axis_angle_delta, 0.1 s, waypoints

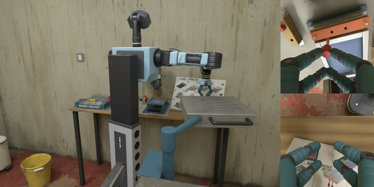R 406 -381 1030, 0 0 -100, -35 94 0, 21, tips 19 -18 131, 19 18 131, -19 18 131, -19 -18 131. L 476 106 1021, -22 -1 -98, 7 -100 -1, 8, tips 19 11 130, 19 -14 131, -19 -5 128, -19 4 128. Base. Camera -1067 -850 1426, 78 58 -25, 59 -81 -2

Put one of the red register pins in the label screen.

right position: 0.0 0.0 0.0; rotation: 0.96 -0.26 0.06 0.6; gripper: 2.0; thumb: 0.0 0.1 0.0; index: 0.0 0.0 0.0; middle: 0.0 -0.1 0.0; ring: 0.0 0.1 0.0
left position: 0.4 -1.3 -2.2; rotation: -0.24 -0.25 0.94 1.7; gripper: 0.0; thumb: 0.0 -2.7 -1.7; index: 0.0 4.2 -3.2; middle: 0.0 3.2 -2.6; ring: 0.0 -3.2 -2.6
base: 0.0 0.0 0.0
